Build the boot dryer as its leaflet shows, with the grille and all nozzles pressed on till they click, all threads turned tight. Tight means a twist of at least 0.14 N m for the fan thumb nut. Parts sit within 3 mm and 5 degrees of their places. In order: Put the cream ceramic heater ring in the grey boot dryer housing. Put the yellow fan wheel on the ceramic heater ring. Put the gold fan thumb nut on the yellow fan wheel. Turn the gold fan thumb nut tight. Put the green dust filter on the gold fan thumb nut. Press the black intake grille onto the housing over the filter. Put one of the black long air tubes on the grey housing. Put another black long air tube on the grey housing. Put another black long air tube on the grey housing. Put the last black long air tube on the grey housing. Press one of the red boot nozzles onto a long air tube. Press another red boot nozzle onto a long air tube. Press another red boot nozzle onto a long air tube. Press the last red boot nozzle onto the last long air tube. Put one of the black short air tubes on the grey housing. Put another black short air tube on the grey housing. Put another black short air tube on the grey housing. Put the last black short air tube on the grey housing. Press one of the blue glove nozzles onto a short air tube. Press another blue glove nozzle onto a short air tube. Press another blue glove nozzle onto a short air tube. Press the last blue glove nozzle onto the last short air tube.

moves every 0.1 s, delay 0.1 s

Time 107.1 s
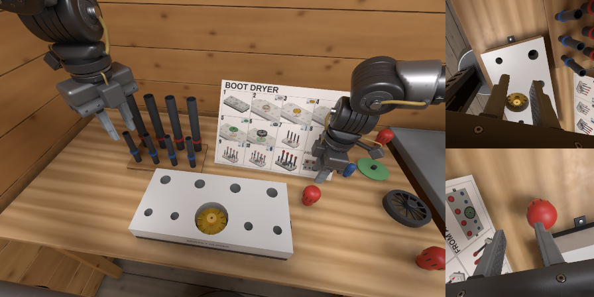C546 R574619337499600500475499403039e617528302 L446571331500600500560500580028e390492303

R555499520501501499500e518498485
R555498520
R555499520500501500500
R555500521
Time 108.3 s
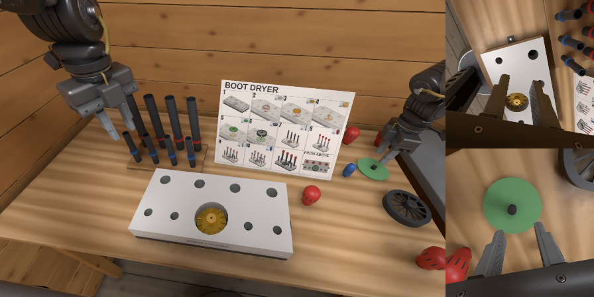C546 R637628359499600500472500404039e623539300 L446571331500600501560500580028e390492303

R505526503e495524507
R501519501e498518504
R500511500501500500500e502511500
hold
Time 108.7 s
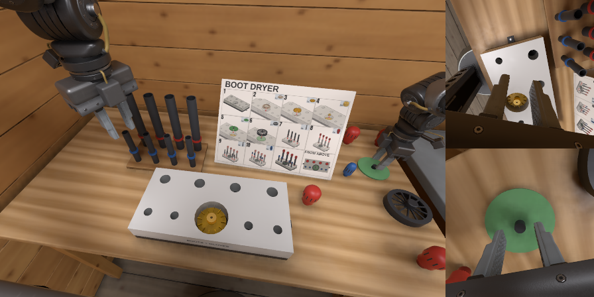C546 R640637360500600500471500404039e620548303 L446570331500600500560500580028e390493303

hold
hold
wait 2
R500506499
R500512499499501500500
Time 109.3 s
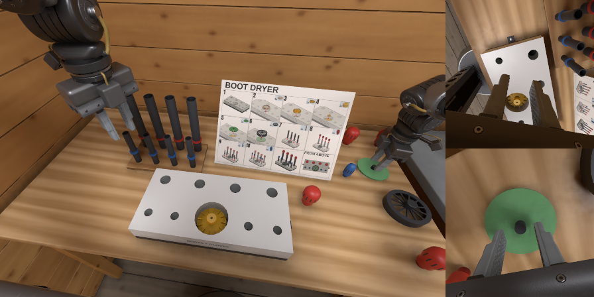C546 R640638360500600500471500404039e621550303 L446571331500600500560500580028e390492303

R500512499
R500506501
R500502500
hold
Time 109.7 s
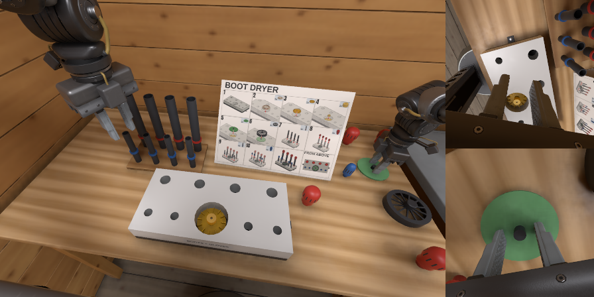C546 R640642360500600500470499405039e619553304 L446571331500600500560500580028e390492303

R500500500500500500461
R500500500
hold
hold
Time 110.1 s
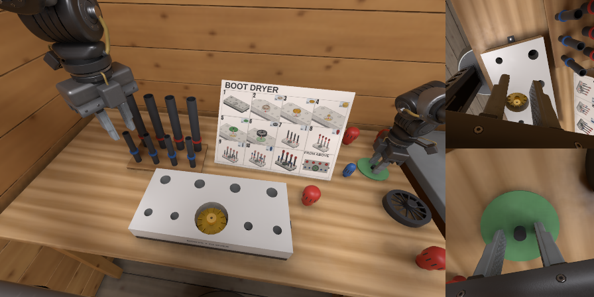C546 R640642360500600499470499404036e619553304 L446571331500600500560500580028e390492303

hold
hold
hold
hold
R500491500
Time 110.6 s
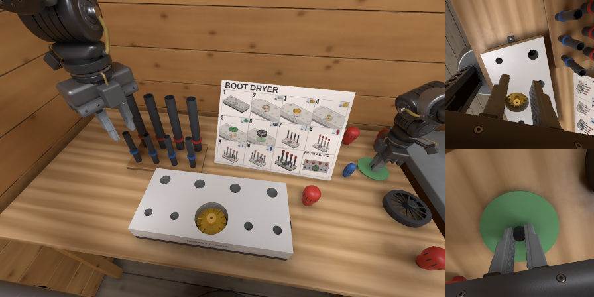C546 R640642360500600499470499405015e619553304 L446571331500600500560500580028e390492303

R499482499
R494470497
R488465493
R477463487
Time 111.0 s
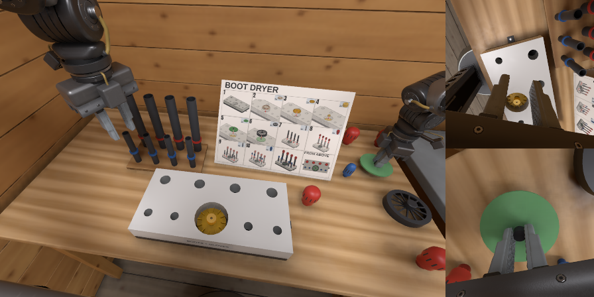C546 R638634359500600500470500405015e621548303 L446571331500600500560500580028e390492303

R465466480
R456473476e519473478
R452481473e513476482
R449489471e509484487
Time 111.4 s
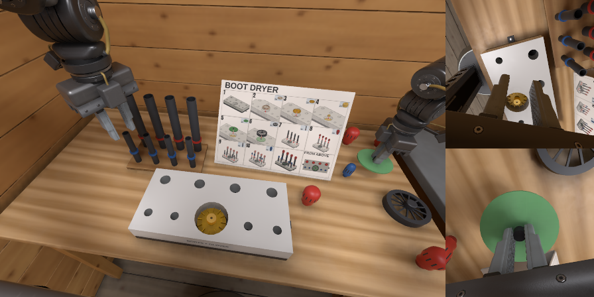C546 R624621352501600500470500405015e629537294 L446571331500600500560500580028e390492304

R449494472e504487492
R448498472e498488498
R448500472e494489502
R446500472
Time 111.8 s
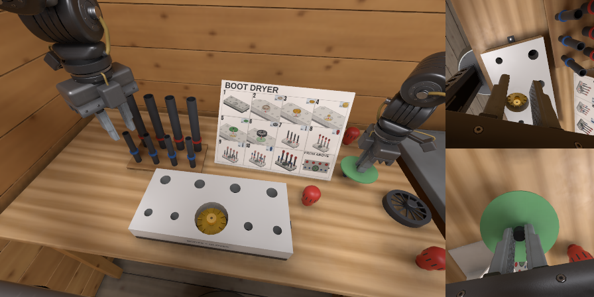C546 R606619342501600500470500405015e631530290 L446571331500600500560500580028e390492303

R446499474
R445500475
R445500477
R444500478
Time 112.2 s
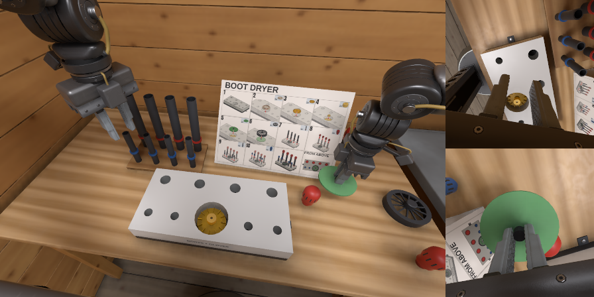C546 R582618331500600500470500405015e627528294 L446571331500600500560500580028e390492303

R443500478e468495523
R443500479
R444499482
R443499483
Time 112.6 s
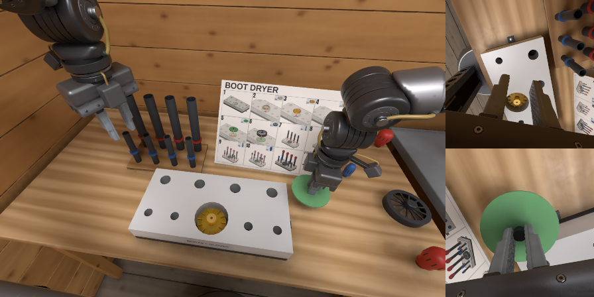C546 R559618322500600500470500405015e615526303 L446571331500600500560500580028e390492303

R444499484
R444499485e448495519
R443499486
R443499488
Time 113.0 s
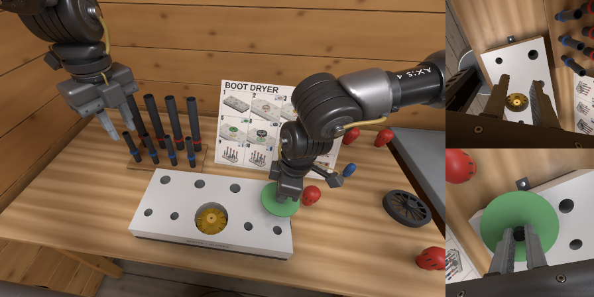C546 R536618316500600500470500405015e595526312 L446571331500600500560500580028e390492303

R443499488
R443500489
R444500489
R446501489
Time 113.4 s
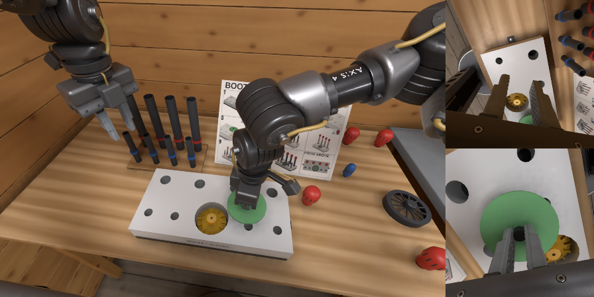C546 R513618312500600499470499405015e572526317 L446571331500600500560500580028e390492303

R452502490500500500500e452502498
R461505492e461503497
R472508495e471505497
R484510497
